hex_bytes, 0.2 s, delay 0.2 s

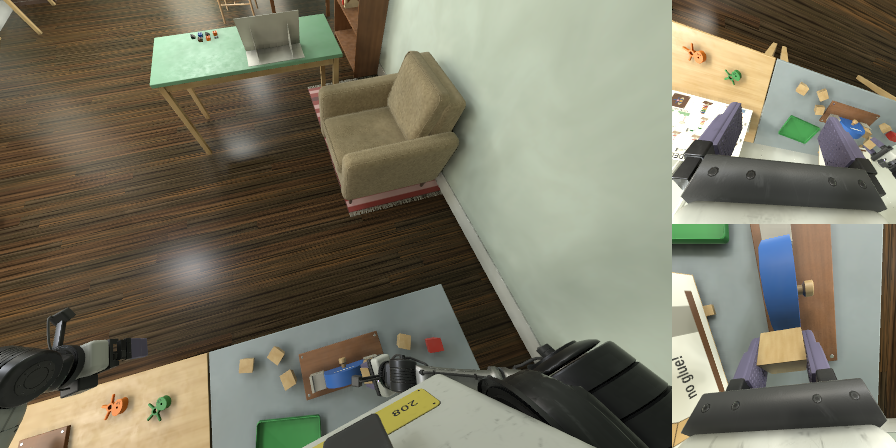R 110 859 -145, -40 91 -12, -29 0 96, 43. L -485 572 -69, 0 100 0, 92 0 39, 94. Base. Camera 1009, 0 91 41, 100 0 0

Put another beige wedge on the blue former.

7FE80080A80080580FA3D800800800800800800000800800800
